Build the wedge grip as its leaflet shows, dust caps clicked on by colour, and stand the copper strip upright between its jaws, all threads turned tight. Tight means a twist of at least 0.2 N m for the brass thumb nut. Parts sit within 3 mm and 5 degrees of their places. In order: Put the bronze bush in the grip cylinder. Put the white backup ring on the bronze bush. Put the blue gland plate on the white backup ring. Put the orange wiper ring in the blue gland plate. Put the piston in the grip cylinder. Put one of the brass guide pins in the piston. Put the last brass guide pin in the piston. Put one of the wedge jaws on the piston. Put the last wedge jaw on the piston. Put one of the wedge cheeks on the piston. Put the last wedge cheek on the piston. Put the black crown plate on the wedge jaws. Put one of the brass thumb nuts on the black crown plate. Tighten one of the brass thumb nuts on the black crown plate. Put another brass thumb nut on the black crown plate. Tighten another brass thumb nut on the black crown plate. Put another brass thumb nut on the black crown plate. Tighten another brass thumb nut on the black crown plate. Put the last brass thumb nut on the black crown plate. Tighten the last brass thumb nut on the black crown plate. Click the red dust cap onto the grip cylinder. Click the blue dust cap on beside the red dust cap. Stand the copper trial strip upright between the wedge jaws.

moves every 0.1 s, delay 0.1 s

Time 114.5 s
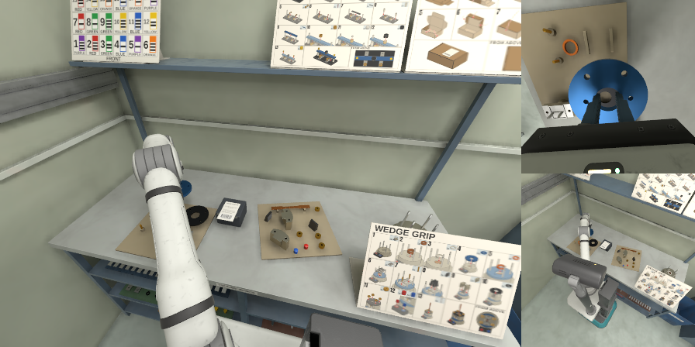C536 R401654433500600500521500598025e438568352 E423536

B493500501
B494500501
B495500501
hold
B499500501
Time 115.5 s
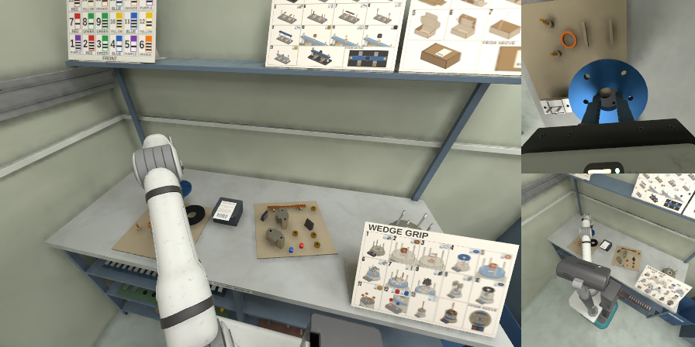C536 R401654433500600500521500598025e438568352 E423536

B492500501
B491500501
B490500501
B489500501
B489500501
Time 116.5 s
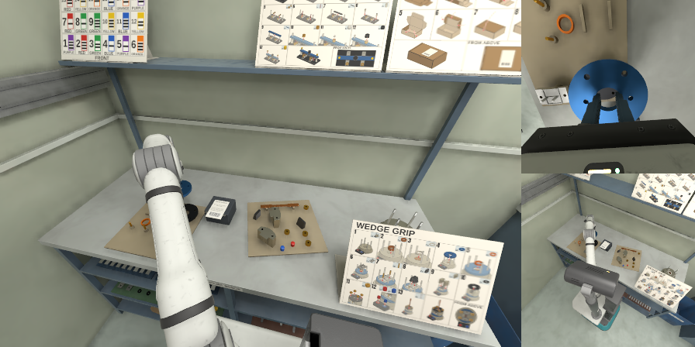C536 R401654433500600500521500598025e438568352 E423536

B494500501
B495500501
hold
B499500501
B499500501
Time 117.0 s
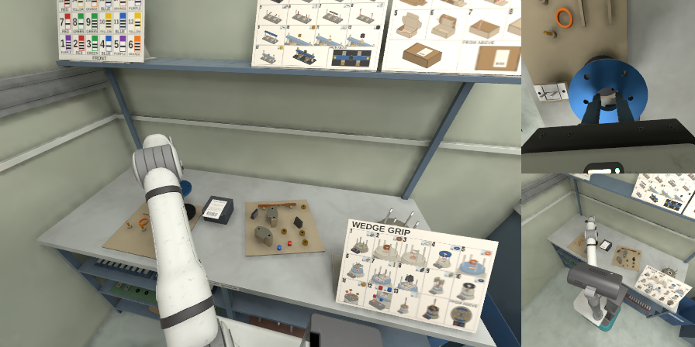C536 R401654433500600500521500598025e438568352 E423536

B497500501
B496500501
B495500501
B493500501
B492500501
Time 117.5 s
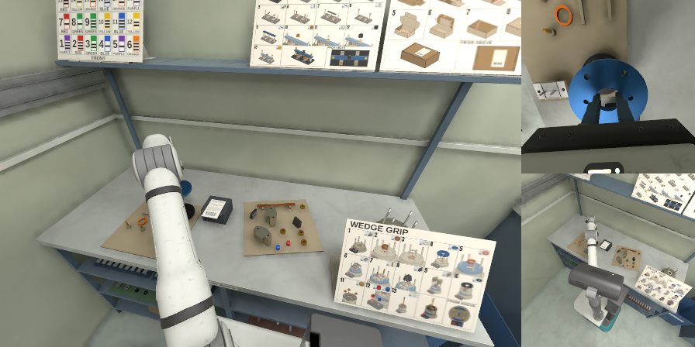C536 R401654433500600500521500598025e438568352 E423536

B491500501
B490500501
B490500501
B490500501
B489500502
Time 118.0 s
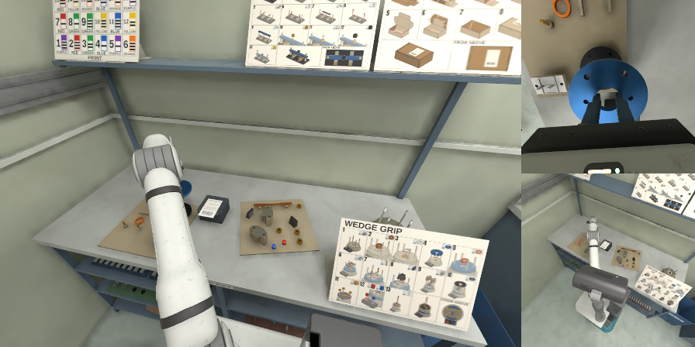C536 R401654433500600500521500598025e438568352 E423536

B489500502
B490500502
B491500502
B492500502
B493500502
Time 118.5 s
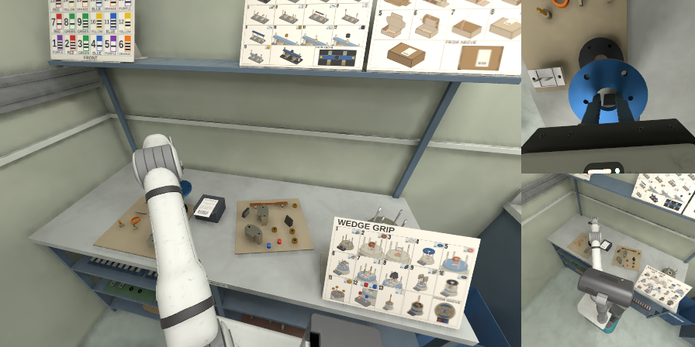C536 R401654433500600500521500598025e438568352 E423536

B494500502
B496500502
B497500502
hold
hold
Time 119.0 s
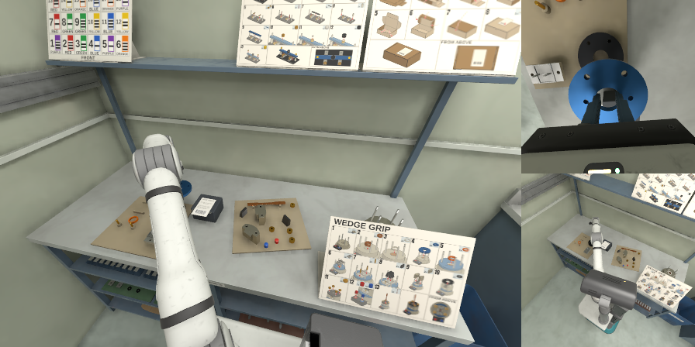C536 R401654433500600500521500598025e438568352 E423536

B498500502
B496500502
B495500502
B494500502
B492500502
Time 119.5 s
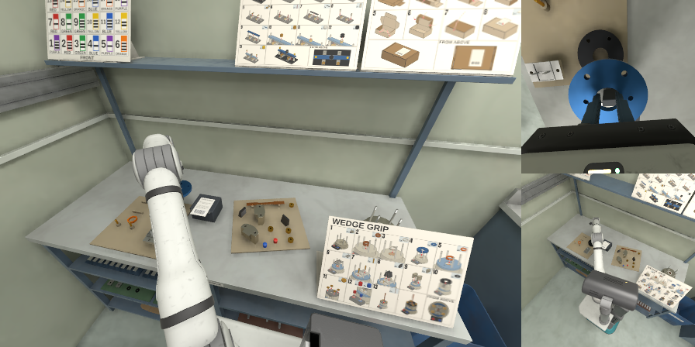C536 R401654433500600500521500598025e438568352 E423536

B491500502
B491500502
B490500502
B489500502
B489500502
